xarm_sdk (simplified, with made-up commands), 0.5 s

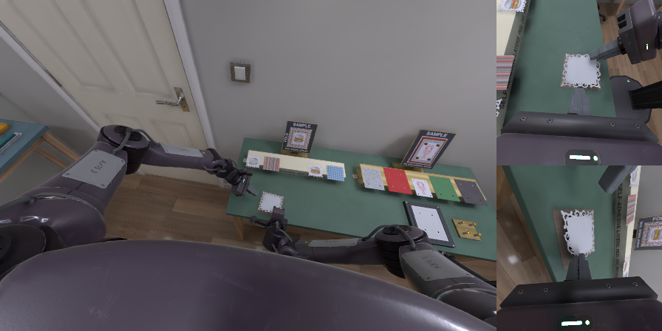R 411 -71 26, 72 -8 -68, 68 -9 73, 0. L 462 41 63, -7 -64 -76, -99 11 0, 0. Base. Camera 125 12 827, 53 9 -84, 17 -99 0
right.set_servo_cartesian([410.8, -70.5, 25.9, 133.2, -0.3, 83.1])
right.set_gripper_position(3)
left.set_servo_cartesian([462.3, 40.5, 63.2, -179.9, -40.2, -96.7])
left.set_gripper_position(0)
base.move(0.0, 0.0, 0.0)

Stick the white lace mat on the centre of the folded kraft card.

right.set_servo_cartesian([409.8, -69.6, 27.5, 133.2, -0.3, 83.1])
right.set_gripper_position(0)
left.set_servo_cartesian([462.5, 39.6, 63.2, -179.9, -40.1, -96.7])
base.move(0.1, 0.0, 0.0)
